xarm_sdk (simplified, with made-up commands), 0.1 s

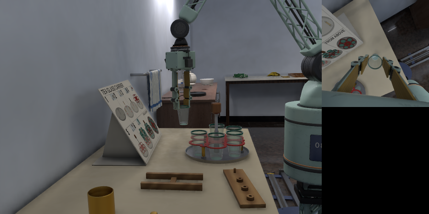R 133 -622 144, 0 0 -100, -82 57 0, 57. Camera 1535 -396 358, -96 -22 -16, -22 97 -4
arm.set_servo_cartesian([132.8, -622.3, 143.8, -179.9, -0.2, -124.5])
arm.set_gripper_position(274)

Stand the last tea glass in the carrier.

arm.set_servo_cartesian([180.0, -603.6, 153.2, -180.0, 0.1, -123.4])
arm.set_gripper_position(261)
